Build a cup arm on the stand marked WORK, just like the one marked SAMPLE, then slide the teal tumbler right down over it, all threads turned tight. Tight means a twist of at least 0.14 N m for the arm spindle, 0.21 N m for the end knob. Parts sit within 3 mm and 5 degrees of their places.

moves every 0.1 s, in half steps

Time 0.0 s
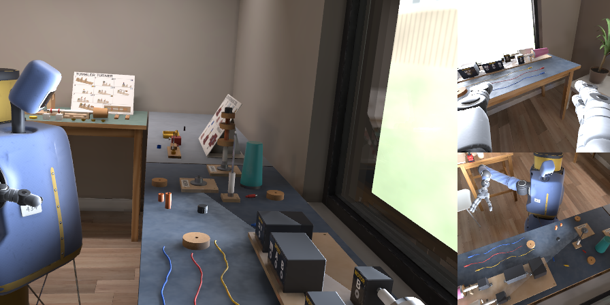C513 R399588453592530476470516406152t500408677i515590678m485590678e223606456

R500496503
R500494503
R500488503e492492509
R501478502e492480509
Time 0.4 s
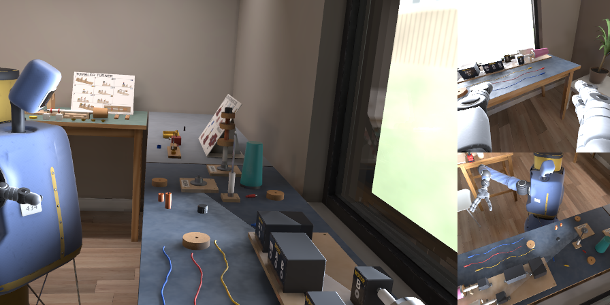C513 R399587453592530476470516406152t500408677i515590678m485590678e223605456

R501466502e493470508
R501458504e492466506
R501448504e495460504
R500446503e495458504
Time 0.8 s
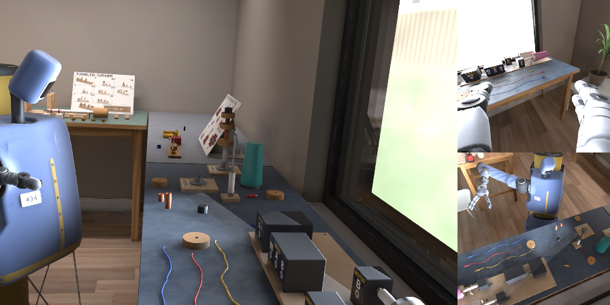C513 R399578453592530476470516406152t500408677i515590678m485590678e224598455

R500444503e494456505
R500452503e492456509
R500454503e490456510
R500452503e492456509
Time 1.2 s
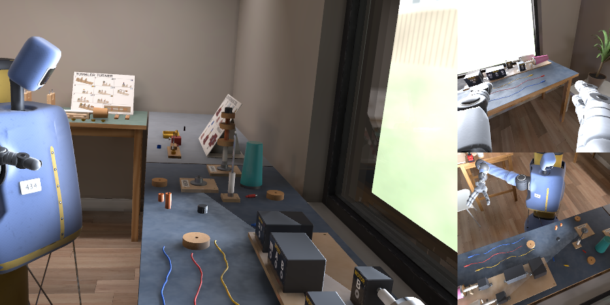C513 R399568453592530476470516406152t500408677i515590678m485590678e224588455

R500450503e492454509
R502450503e489454508
R502454503e489458508
R500458503e492464509
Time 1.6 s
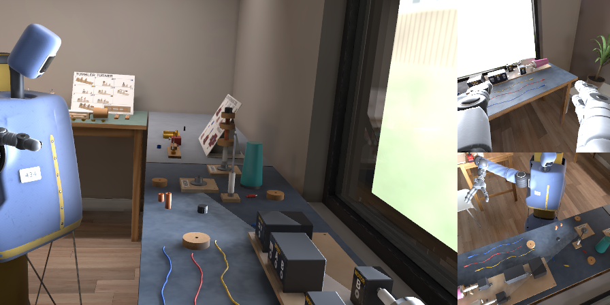C513 R399558453592530476470516406152t500408677i515590678m485590678e224578455

R500462503e487466510
R500456503e490462507
R501450504e489456508
R501452504e492456509
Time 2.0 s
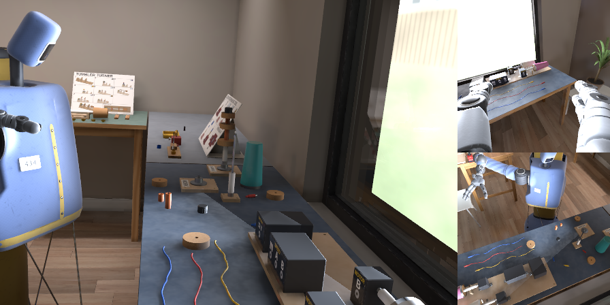C513 R399550453592530476470516406152t500408677i515590678m485590678e224570455

R500456503e490460510
R500458503e490462510
R500458503e490462510
R500456503e490464507
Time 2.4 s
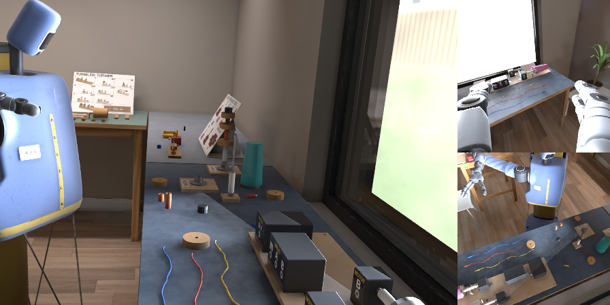C513 R399541453592530476470516406152t500408677i515590678m485590678e224561455

R500456503e492460509
R501452504e490454510
R501456504e488456511
R501462504e485460514
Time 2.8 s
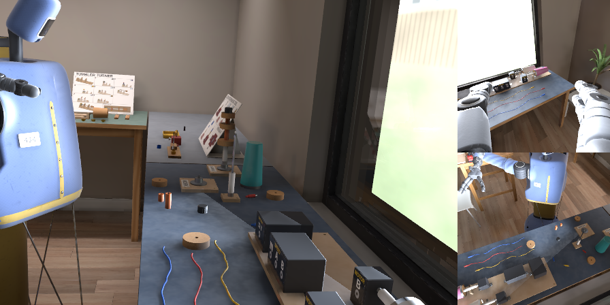C513 R399532453592530476470516406152t500408677i515590678m485590678e224552455

R500472503e485468514
R500482503e488484511
Re492498509
hold
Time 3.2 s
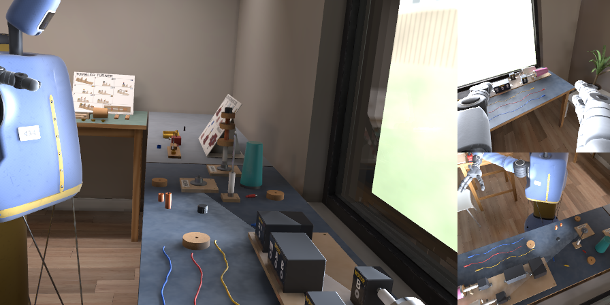C513 R399530453592530476470516406152t500408677i515590678m485590678e223548456

hold
hold
hold
B496502505
B487505516
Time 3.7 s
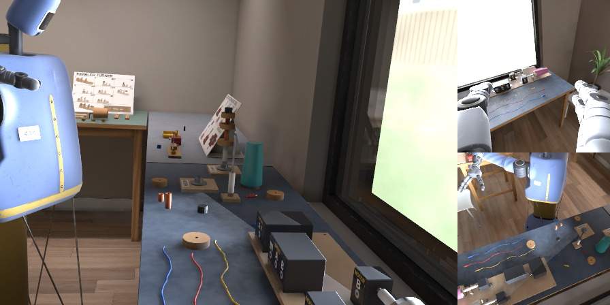C513 R400530453592530476470516406152t500408677i515590678m485590678e224548455

R499494506 B475508529
B464511542
B455514554
B447516563
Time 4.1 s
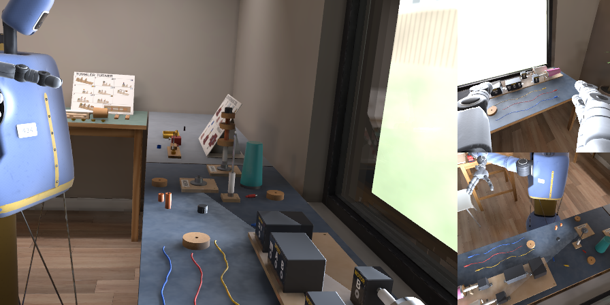C513 R407530472595530487481516403152t500408677i515590678m485590678e232548454

B440518570
B436519575
B434520577
B436519574
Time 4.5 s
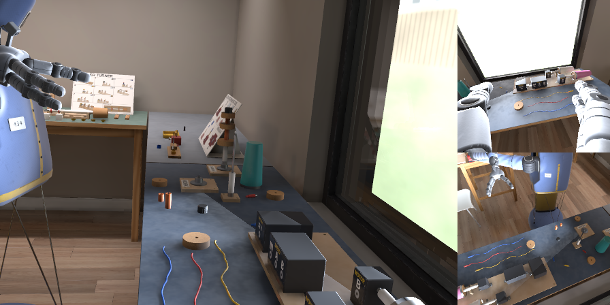C513 R415530509595530507502516401152t500408677i515590678m485590678e248548455

B438518573
B444517567
B451516557
B459513548
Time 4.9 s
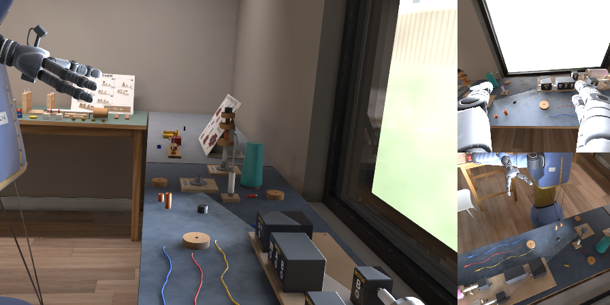C513 R415530544592530525521516404152t500408677i515590678m485590678e262548458

B470510536
B481507523
B492503509
hold
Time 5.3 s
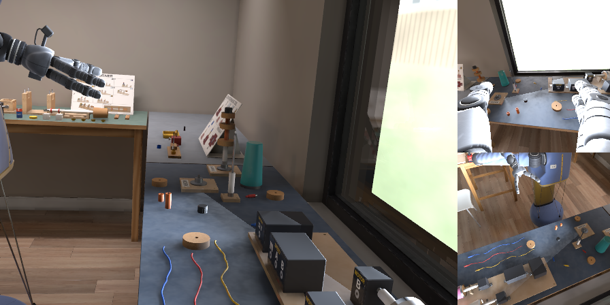C513 R414529557590530532528516405152t500408677i515590678m485590678e267548460

hold
hold
hold
R510508517498500501500t500505500i500495500m500495500
